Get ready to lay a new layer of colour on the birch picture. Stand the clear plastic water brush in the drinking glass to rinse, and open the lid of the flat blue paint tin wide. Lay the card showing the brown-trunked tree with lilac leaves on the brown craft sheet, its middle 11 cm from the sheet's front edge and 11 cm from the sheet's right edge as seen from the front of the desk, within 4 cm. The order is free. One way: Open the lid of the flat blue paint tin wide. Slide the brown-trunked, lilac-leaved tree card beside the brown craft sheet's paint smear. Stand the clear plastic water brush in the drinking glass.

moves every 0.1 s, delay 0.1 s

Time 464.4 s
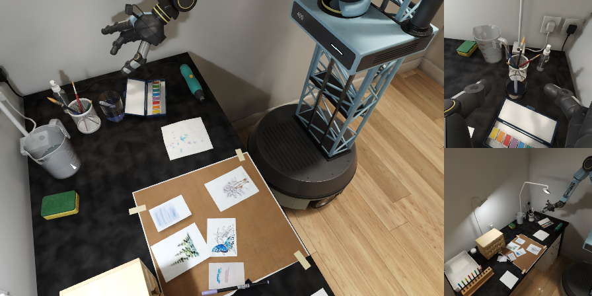C554 R416652444427556460451500587089t500443675i530624657m500556678r470625657e513510494

hold
hold
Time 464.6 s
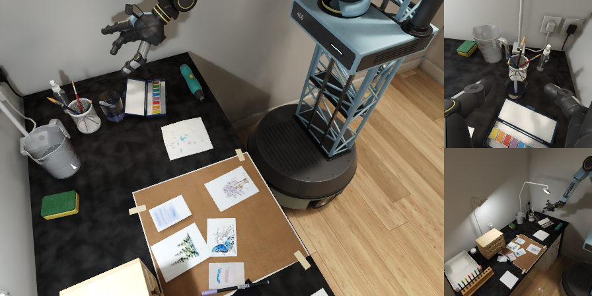C554 R416652444427556460451500587090t500442676i530624657m500556678r470625657e513510494

hold
hold
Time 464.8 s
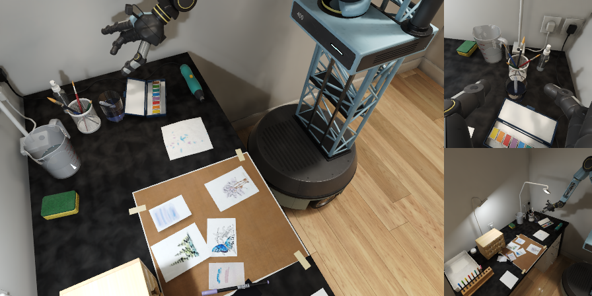C554 R416652444427556460451500587090t500442676i530624657m500556678r470625657e513510494

hold
hold
